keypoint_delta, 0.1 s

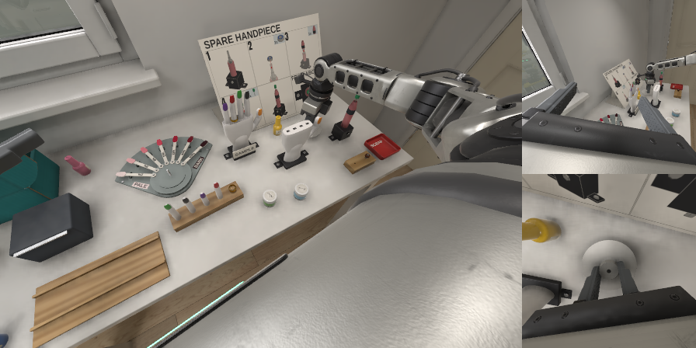R 171 499 548, -5 100 3, 58 0 81, 31. L -314 145 182, 41 7 91, 83 38 -41, 110. Base. Head -33 56. Camera 525, 0 83 56, 100 0 0

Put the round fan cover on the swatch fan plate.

R500456500506500508494500492 L500500500 B500500500 E500500
